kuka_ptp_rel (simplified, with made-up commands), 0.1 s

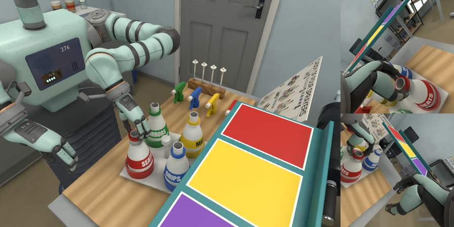R joints 88 91 -63 130 102 -78 73, 454 -232 254, 0 0 -100, 97 26 0, 38, tips 13 14 105, 20 64 105, 5 65 106. L joints 93 29 -67 106 95 -121 133, 476 -38 187, -1 0 -100, -100 0 1, 33, tips 13 -16 104, 20 -61 105, 5 -62 105. Torso joints 231. Base. Camera 792 -306 607, -44 61 -66, 82 57 -2

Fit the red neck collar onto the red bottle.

R: GRIP(38.5)
L: PTP_REL {A1 -0.53, A2 -0.13, A3 -0.35, A4 0.12, A5 -0.80, A6 0.31, A7 0.04}
L: GRIP(18.6)
